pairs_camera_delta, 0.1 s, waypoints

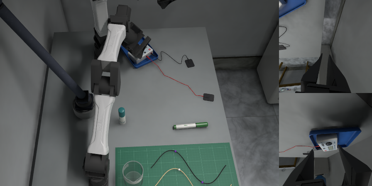R -22 -181 1401, 46 18 87, -62 -63 46, 75. L 107 -401 1450, 34 38 86, 1 -92 40, 20. Camera 1121, 0 -56 -83

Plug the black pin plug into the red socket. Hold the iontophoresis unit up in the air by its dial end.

R: position x=+0 y=-3 z=-49 rotation rx=+0.6 ry=+0.1 rz=+0.0 grip=-1 | L: position x=+0 y=+0 z=+0
